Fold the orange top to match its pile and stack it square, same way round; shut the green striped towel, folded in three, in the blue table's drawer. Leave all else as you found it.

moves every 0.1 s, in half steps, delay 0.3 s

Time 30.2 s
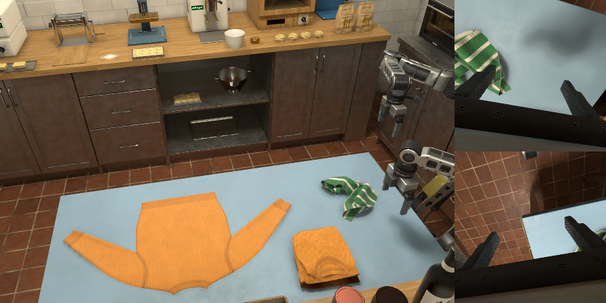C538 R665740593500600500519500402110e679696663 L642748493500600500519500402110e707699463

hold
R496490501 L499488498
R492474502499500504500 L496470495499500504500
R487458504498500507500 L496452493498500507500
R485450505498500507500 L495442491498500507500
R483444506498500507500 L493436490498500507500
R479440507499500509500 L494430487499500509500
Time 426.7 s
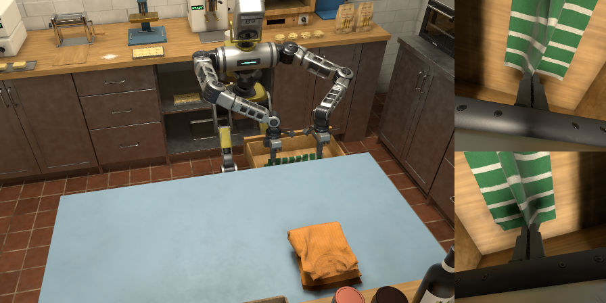C538 R548794606502599489519489403002e481711625 L604794617502599488481512597002e638728685

R497522522 L497522522
R497520522503500501500 L496522520502500499500
R496520520 L496520520
R495520518502500499500 L496520520503500501500
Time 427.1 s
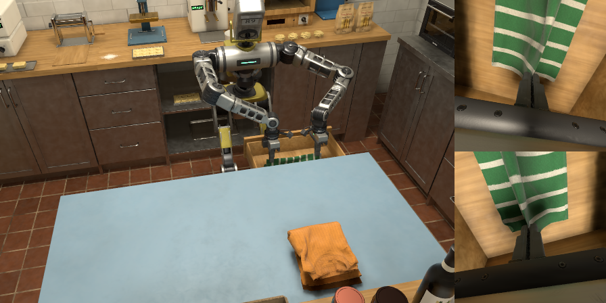C538 R547799611502599489519488403002e481713625 L603798622502599488481512597002e639728688

R497520518504500499500 L497520518503500501500
R497520516 L499520515503500501500
R496518514503500501500 L499518515
R498516513 L498516513502500499500
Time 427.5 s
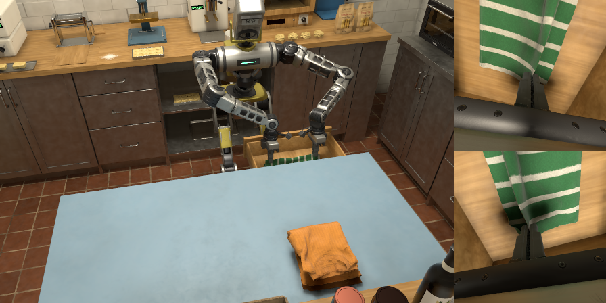C538 R546803616502599490519490402002e481715625 L602803627502599489481511598002e639730690

R497514511 L497514511502500499500
R497512511 L497512509
R500508506502500499500 L498508507
R501502502
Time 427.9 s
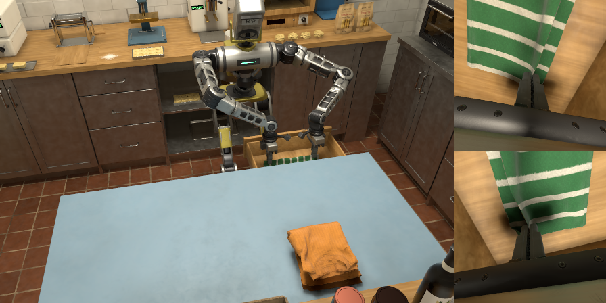C538 R545807619502600492519492402002e481718625 L601807630502600491481509598002e640731692

hold
hold
R498500501501500502500 L501500502504500501500
R499502503503500503510 L499500504507500502510
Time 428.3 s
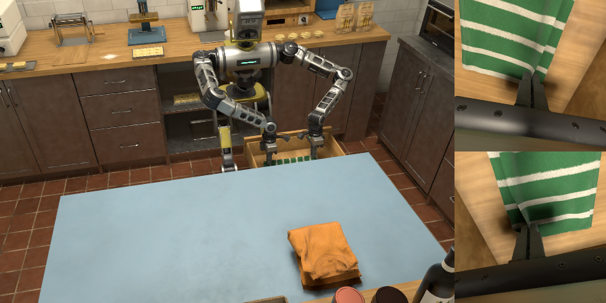C538 R545809621502600493519493402002e481719625 L601809631502600491481509598002e639732692

R499502504505500503505 L499500503504500501506
R499500504504500501504 L501500502504500501504
hold
R501498502500500500517 L499498503503500501515
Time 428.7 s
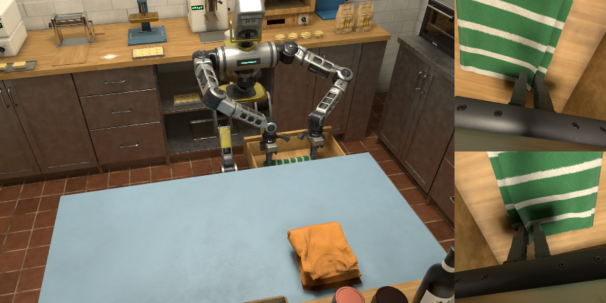C538 R545809621501600494519494402012e482719625 L601809632501600494481506598011e639732692

hold
R500496500500500500507 L500498500500500500508
R500496500 L500496500
R498496501 L501494502
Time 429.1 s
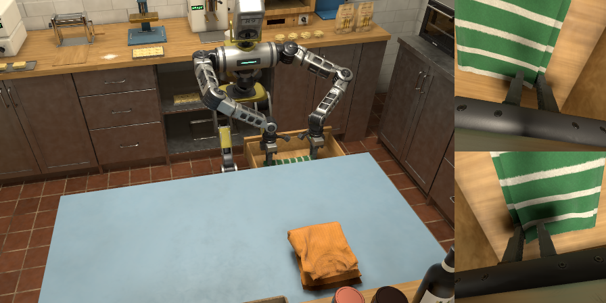C538 R545809622501600496519496402023e481719625 L601809632500600497481503598023e639732691

R499490503 L500490500
R500482500 L500482500
R501474497 L500472500
R500468500 L499466498
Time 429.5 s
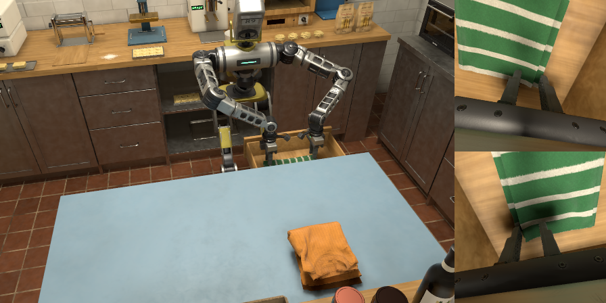C538 R545808622501600496519496402030e481719625 L601808633500600497481503598031e639731691

R500462500 L499462498
R501460497 L500462500
R501462497 L502464499497500499500
R499462496 L502466499
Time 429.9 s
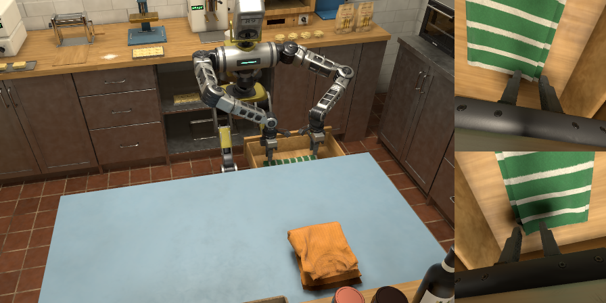C538 R545802622501600496519495402030e480715625 L600801632500600496481504598031e640729692

R496460495498500501500 L501466497496500499500
R496458495 L504464499496500499500
R496458493497500499500 L504464499496500499500
R495456491497500499500 L504464499496500499500
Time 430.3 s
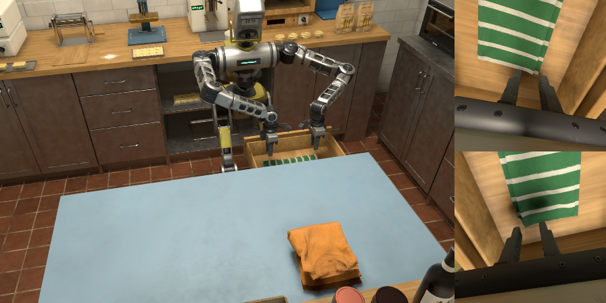C538 R545793621501600495519495402030e478710624 L601793632501600495481505598031e641726693

R494454487 L504464499496500499500
R494452489498500501500 L506462500496500499500
R494450487496500499500 L506462500496500499500
R491450486 L506462500496500499500
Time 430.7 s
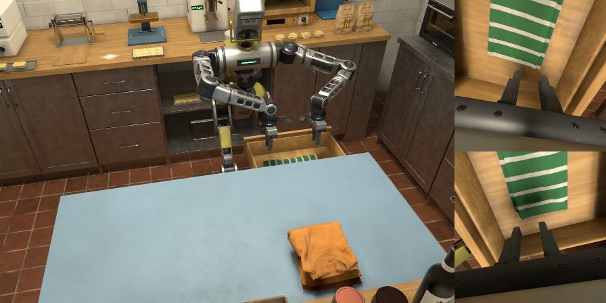C538 R544783619501600493519493402030e476704623 L602785632502600491481509598031e643723695

R491448486498500501500 L506460500496500499500
R491450486498500501500e487466504 L506462500496500499500
R495468491 L504478501
hold
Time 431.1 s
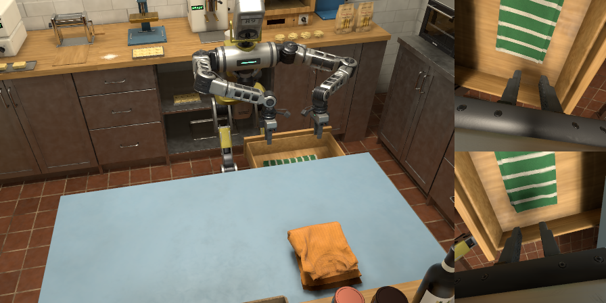C538 R542772616501600491519491402030e472698624 L603777632502599487481513597031e644720697

R499500498
hold
hold
L500502506497502503500
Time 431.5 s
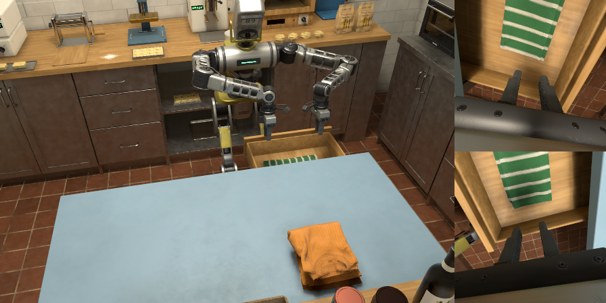C538 R541766615501600490519490402030e471693624 L604773632502599486481514597031e645718698

L499502515492502507500
L499502523489502510500
L500504525489504512497
L498504526487504513500
L497504528485504513500
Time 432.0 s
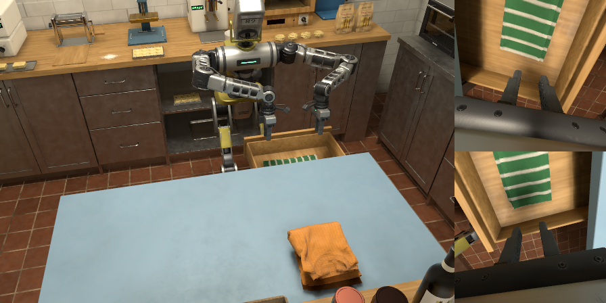C538 R541766615501600490519490402030e471694624 L604773634500599483481517597031e646718702

L498506532485504513500
L497506537486506515500
L496506539484506516500
L496506541484504516500
